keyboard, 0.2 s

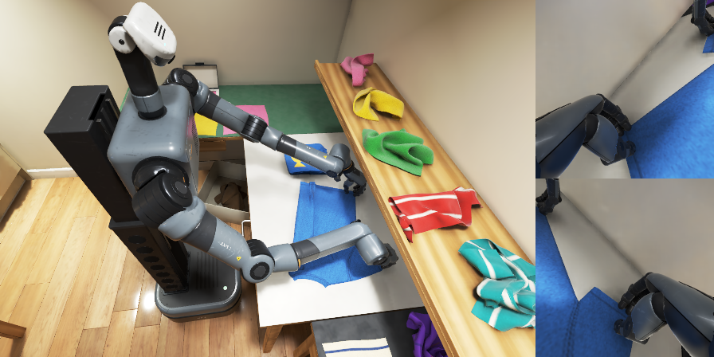R 438 901 374, 0 100 0, 94 0 33, 18, tips 17 30 123, 25 64 125, 6 64 125, -14 64 121. L 417 901 684, 0 100 1, -98 0 18, 18, tips 17 -29 124, 25 -64 125, 6 -64 124, -14 -64 121. Base. Camera 1721, 4 77 64, 100 -5 0

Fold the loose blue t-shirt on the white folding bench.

R> f3 L> f3 w1
